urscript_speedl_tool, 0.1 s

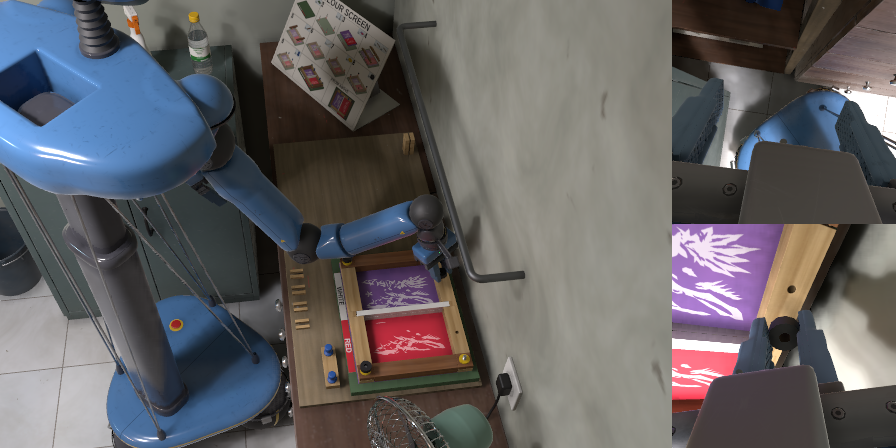R 250 1444 1034, 24 97 -2, 78 -18 59, 24. L -331 1548 1401, 56 82 7, 12 1 -99, 94. Base. Camera 1547, 0 77 63, 100 0 0

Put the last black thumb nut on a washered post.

speedl(in_tool([-0.210, -0.107, 0.014, 0.19, 0.12, -0.02]), a=5) # right
rq_move(206) # right
speedl(in_tool([0.000, 0.000, 0.000, 0.00, 0.00, 0.00]), a=5) # left
rq_move(0) # left
set_base([0.000, 0.000, 0.00])
